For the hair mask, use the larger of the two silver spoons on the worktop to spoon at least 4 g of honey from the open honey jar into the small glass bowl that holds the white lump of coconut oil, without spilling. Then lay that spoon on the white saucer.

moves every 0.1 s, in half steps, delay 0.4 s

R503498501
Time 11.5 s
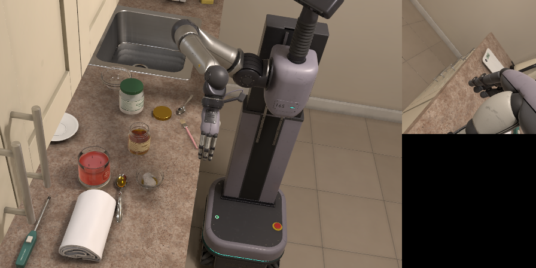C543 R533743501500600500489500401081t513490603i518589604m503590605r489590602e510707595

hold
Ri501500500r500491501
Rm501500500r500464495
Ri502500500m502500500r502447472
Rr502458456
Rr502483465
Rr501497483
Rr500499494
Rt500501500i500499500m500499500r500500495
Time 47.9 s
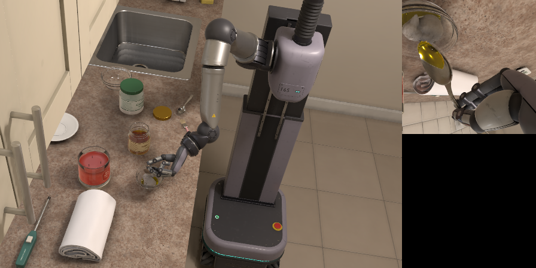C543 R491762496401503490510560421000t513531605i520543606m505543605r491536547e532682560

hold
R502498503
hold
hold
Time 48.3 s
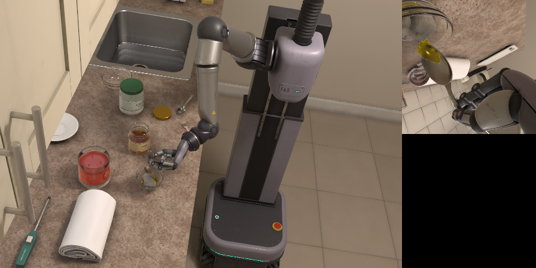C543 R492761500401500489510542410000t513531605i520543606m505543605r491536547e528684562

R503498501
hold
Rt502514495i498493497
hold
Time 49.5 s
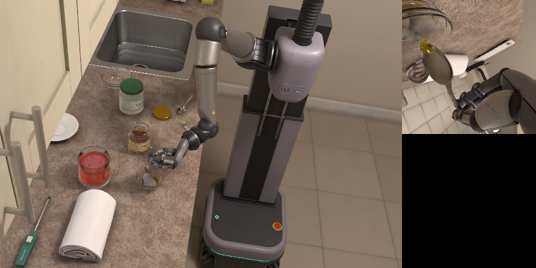C543 R492761501401500489510539409000t513532605i519543606m505543605r491536547e528684563

hold
hold
hold
hold
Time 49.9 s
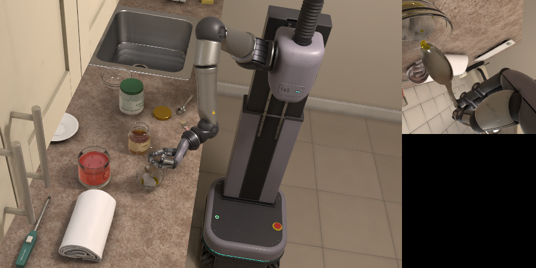C543 R492761501401500489510539409000t513532605i519543606m505543605r491536547e528684563

hold
hold
hold
hold
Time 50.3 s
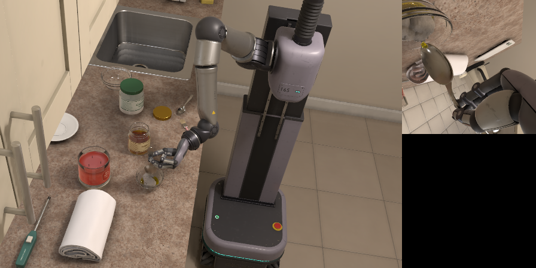C543 R492761501401500489510539409000t513532605i519543606m505543605r491536547e528684563

hold
hold
R502496496506500501500
R503496489513500502500
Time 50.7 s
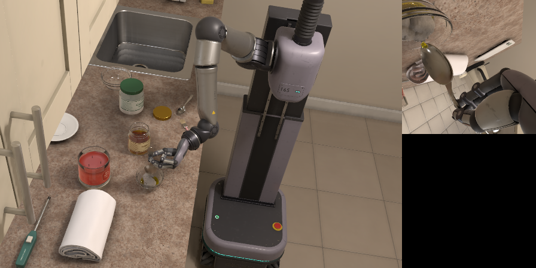C543 R492761501401500489510539409000t513532605i519543606m505543605r491536547e528684563

R505494481524500501500
R503492475533500501500
R503492470540500501500
R503494467543502502500
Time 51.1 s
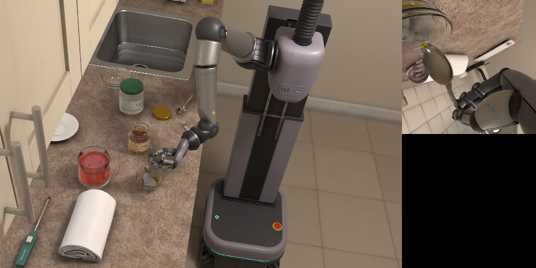C543 R492761501401499489510541409000t513532605i519543606m505543605r491536547e528684562

R503496467546502502500e545494470
R504498469546502502500
R503498475548500501500
R499496484548500501500
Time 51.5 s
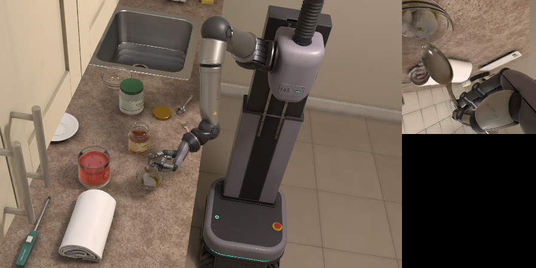C543 R492760497401500489509557418000t513532605i519543606m505543605r491536547e535681559

R494490501547502499500
R488486519547502499500
R482480539546504498500
R476478557545504496500
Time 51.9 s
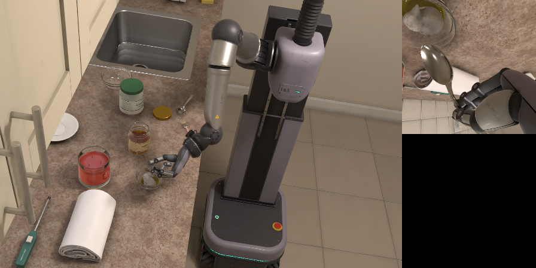C543 R492760492400502491507577436000t513532605i519543606m505543605r491536547e542681554

R473480571542504495500e482476535
R470488582537504496500e476478538
R469496590533504496500e475480539
R468504597528504497500e478482537
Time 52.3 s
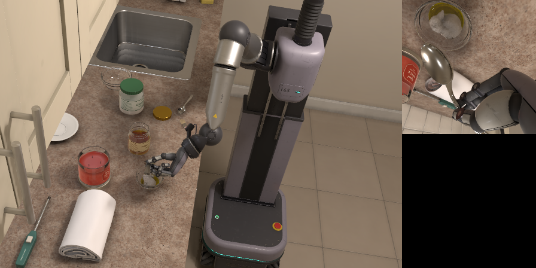C543 R489758495400504493507591459000t513532605i519543606m505543605r491536547e545679555

R470508596524504497500e480484536
R472510592521504499500e482486532
R477510577516504499500t501513494i499493497m499494496
R482508563512504500500
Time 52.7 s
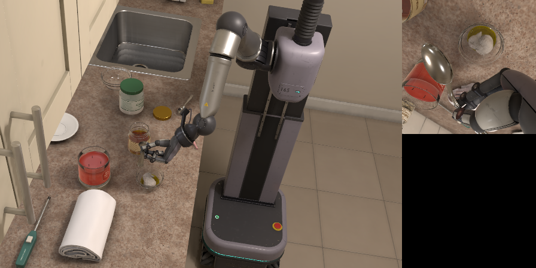C543 R484757508400508496508597478000t513532605i520543606m505543605r491536547e541675561

R491504539
R497502518504502500500t501513495i498494498
hold
hold
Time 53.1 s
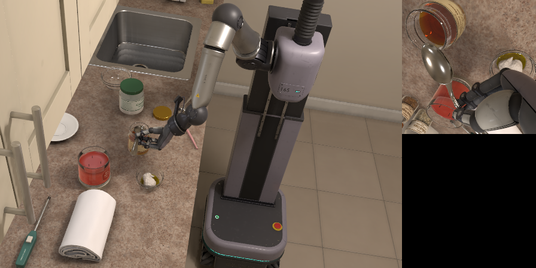C543 R479759522400509498509599490000t513532604i520543606m505543605r491536547e538673566

hold
hold
hold
R500502507488506500500t502513496m500495498
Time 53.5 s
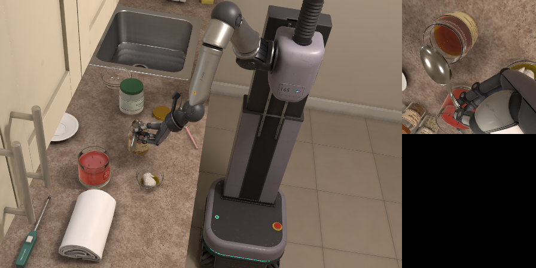C543 R478759526400509500509599492000t513532604i520543606m505543605r491536547e538673566

R498506513478514502500
R498508520462522503500e488500515
R499506524449524505500e481498523
R499502529438524510500e471498537
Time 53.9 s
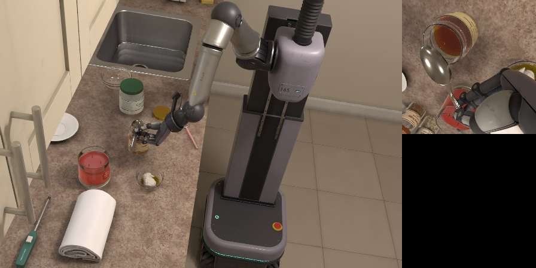C543 R478759526400509500509599492000t513532604i520543606m505543605r491536547e538673566

R498498532433522513500i498493497m499493496e462500542
R499498529432520516500e456508543
R501498525433518518500e453516538
R503504520442516517500t502513495m500495497e456522527
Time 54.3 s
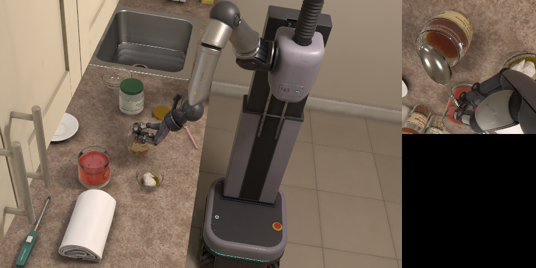C543 R477761529401509509505595470000t513532604i520543606m505543606r491536547e535673569

R505508516453512515500
R504514510469508510500
R504520507483504506500
R502524503490502504500
